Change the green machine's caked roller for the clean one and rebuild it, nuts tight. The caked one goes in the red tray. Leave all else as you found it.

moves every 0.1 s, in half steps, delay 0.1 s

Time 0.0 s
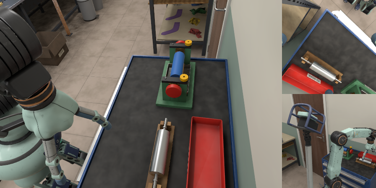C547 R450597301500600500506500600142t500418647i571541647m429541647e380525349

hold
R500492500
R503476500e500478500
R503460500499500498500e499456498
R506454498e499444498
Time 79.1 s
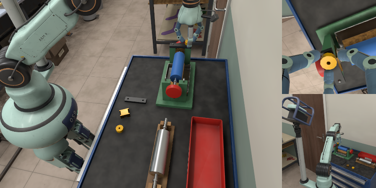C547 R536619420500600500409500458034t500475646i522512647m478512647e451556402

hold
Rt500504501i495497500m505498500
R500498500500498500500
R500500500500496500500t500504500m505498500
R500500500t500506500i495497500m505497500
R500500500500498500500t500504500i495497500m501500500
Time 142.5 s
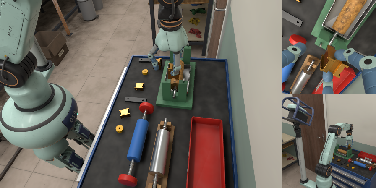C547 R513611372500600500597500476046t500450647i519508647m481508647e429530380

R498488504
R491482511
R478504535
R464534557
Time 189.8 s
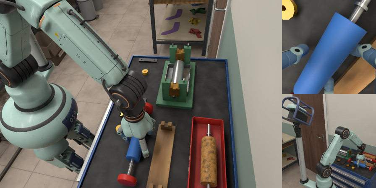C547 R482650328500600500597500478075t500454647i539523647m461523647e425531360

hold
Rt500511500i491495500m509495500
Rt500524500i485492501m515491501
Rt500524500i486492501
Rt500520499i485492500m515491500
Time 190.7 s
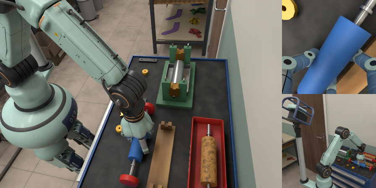C547 R482650328500600500597500477045t500474650i525521650m475521650e425531360

Rt500538479i492482497m508483497
Rt500537479i493482497
hold
hold
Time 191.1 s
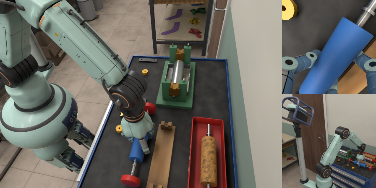C547 R482650328500600500597500477045t500478649i525524651m475524651e425531360

R500490500
R500478500
R500470500
R500472500
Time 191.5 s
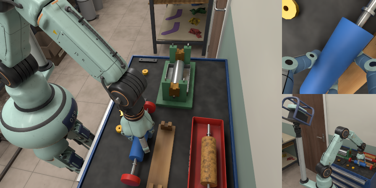C547 R482647328500600500597500478045t500478649i525524651m475525651e424530361

R500480500
R499490498
hold
hold
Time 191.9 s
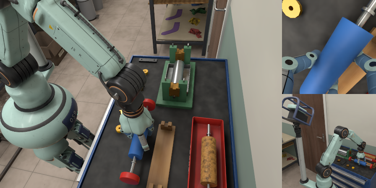C547 R482645328500600500597500478045t500478649i525524651m475525651e423529361

R500482500
R501462502
R504432509
R511408522
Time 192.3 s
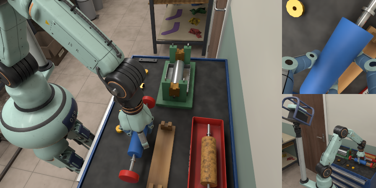C547 R482639328500600500597500477045t500478649i525524651m475525651e421528362

R528404551
R548420581503502500500
R560446602
R564470612
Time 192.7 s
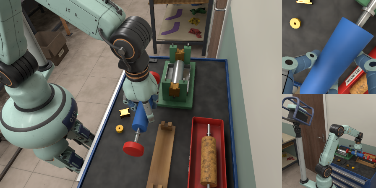C547 R491620344500600500597500477045t500478649i525524651m475525651e417523371

R566480618
R567482619
R566482615503500498500
R567482616504500499500
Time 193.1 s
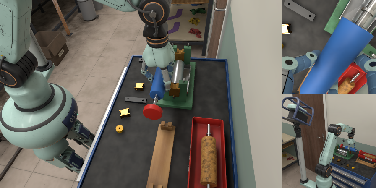C547 R506616369500600501597500476045t500478649i525524651m475525651e424527380

R568482618
R564490612
R549524590503500498500
R534554562
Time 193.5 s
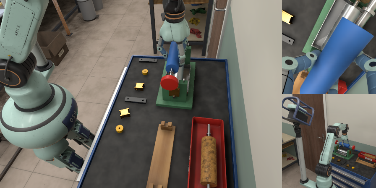C547 R519616393500600502597501477046t500478649i525524651m476525651e435535388

R518556529
R506540508
R499520498
hold
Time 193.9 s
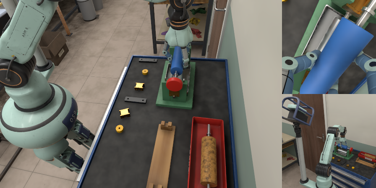C547 R522625397500600503597501476046t500478649i525524651m476525651e439539390

hold
hold
R499508498500502500500
R498520497
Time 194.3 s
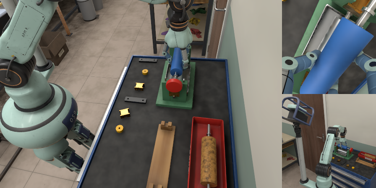C547 R522626397501600503597500476046t500478649i525524651m476525651e439539390

R496526498
R499524498499500498500
R499514498
R498504497
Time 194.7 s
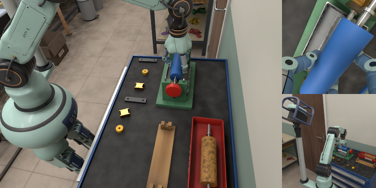C547 R521632396501600503597500476046t500478649i525524651m476525651e440540390

R498500497496500501500
R499502498494500502500
R501502502
R500500503498500501500
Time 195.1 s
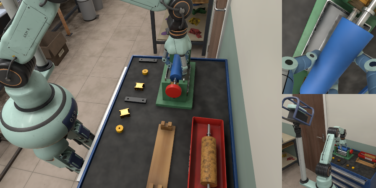C547 R521633396500600500597500476046t500478649i525524651m476525651e440540390

R500500503
hold
R500498500
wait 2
R502500499t500502499i494493499m506493499
R503500498t500499500i499500500m501500500
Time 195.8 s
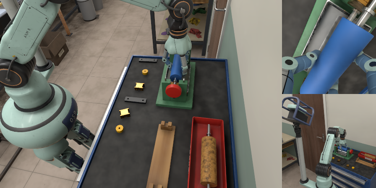C547 R521633396500600499597500476046t500478649i525524651m476525651e441541390

R504500499t500498500i502501500m498501500
R504500499t500498499i504503499m495502499
R506498498t500493498i508501498m492501498
R506496498t500481496i514502496m485501496
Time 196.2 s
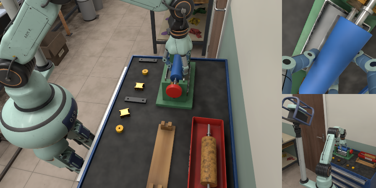C547 R522633396500600499597500476052t500472649i527525651m474526650e441542390

R506496498t500480496i510498497m489498497
R506494498t500488498i506497498m494497498
R504486499t500499500i501497499m499496499
R500472500t500504501i499497499
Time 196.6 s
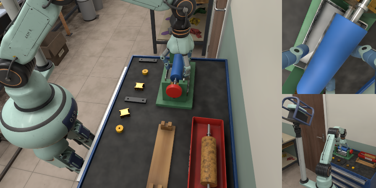C547 R523632396500600499597500476075t500454646i537524647m462524647e442542390

R496446501500496500500m501498500
R488426501500486500500
R460434502500456500500t500501500
R431456502500424500500
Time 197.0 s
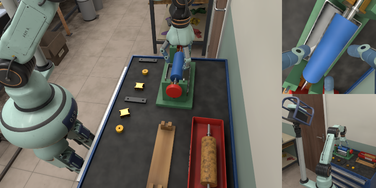C547 R521619396500600499599500485069t500458647i537521646m463522647e435535390

R413492502498408501500
R407520504500400503500
R406536505500398503500
R407544504501398502500
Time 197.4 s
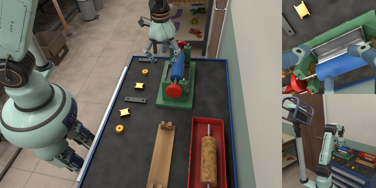C547 R502619397500600499585500552069t500458646i537521646m463521647e421524390

R411558502501402502500
R421570502501414502500
R443578503498440501500
R470578502498466501500
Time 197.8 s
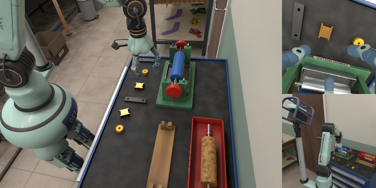C547 R485631397500600500538500592069t500458646i537521646m463521647e414521389

R488560501501484502500
R497536500
R499518498500500500500
hold
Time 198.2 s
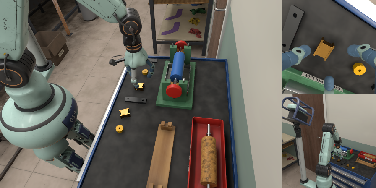C547 R481645397500600500523500597069t500458646i537521646m463521647e419523390

hold
hold
Ri497498501m503498501
hold
Rm503498501
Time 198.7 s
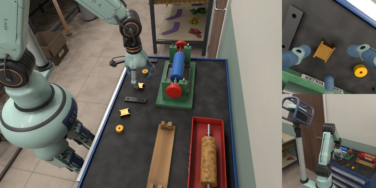C547 R481645397500600500523500597067t500458646i535520647m464521647e419523390

Ri497498501m504498501
Ri496498501m504497500
Rm505497500
Ri495497500m505497500
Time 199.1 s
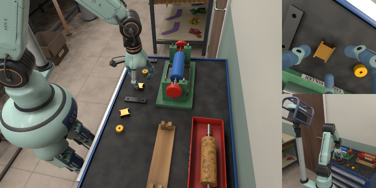C547 R481645397500600500523500597061t500458646i532518648m469518648e419523390

Ri495497500m505497500
Ri495497499m505497499
Ri495497499m505497499
Ri495497499m505497499
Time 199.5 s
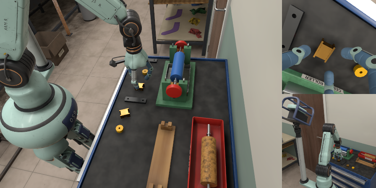C547 R481645397500600500523500597052t500458646i526515648m474515648e419523390

Ri495497499m505497499
R500502500i495497499m505497499
R498510501i496497499
R498520501i497498500
